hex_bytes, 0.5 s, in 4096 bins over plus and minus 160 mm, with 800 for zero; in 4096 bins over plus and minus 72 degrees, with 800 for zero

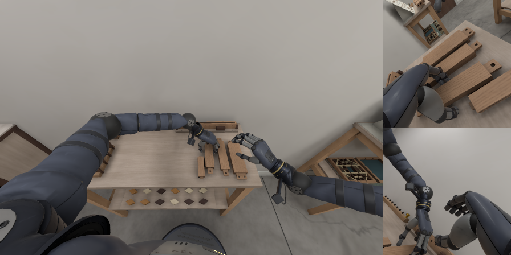R 189 448 302, -61 50 61, -36 -87 35, 57, tips 15 11 125, 21 83 126, 4 83 125, -12 84 122, -28 86 109. L 88 597 384, 0 100 -7, -100 0 4, 52, tips 15 -13 124, 24 -81 125, 6 -81 125, -10 -40 66, -22 -39 60. Base. Head 12 47. Camera 617, 0 73 68, 100 0 0

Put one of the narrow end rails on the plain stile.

8008008008008008006658008008008008008008008008008008008008008008007FF7CB7FB800800800753800800800800800800800800800800800800800800800800800800800800
